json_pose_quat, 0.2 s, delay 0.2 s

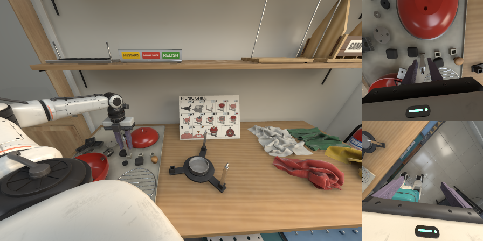R 336 -161 1258, 0 0 -100, 0 -100 0, 128. L 219 634 941, 0 0 -100, 79 -62 0, 35. Base. Head 50 30. Camera 128 69 1382, 56 66 -50, 77 -64 0
{"right": {"position": [0.336, -0.161, 1.258], "rotation": [0.000, 1.000, 0.000, 0.000], "gripper": 0.128}, "left": {"position": [0.219, 0.634, 0.941], "rotation": [0.001, -0.900, -0.437, 0.002], "gripper": 0.035}, "base": [0.000, 0.000, 0.000], "head": [0.873, 0.522]}

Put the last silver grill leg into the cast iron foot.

{"left": {"position": [0.219, 0.634, 0.940], "rotation": [0.001, -0.900, -0.437, 0.001], "gripper": 0.000}}
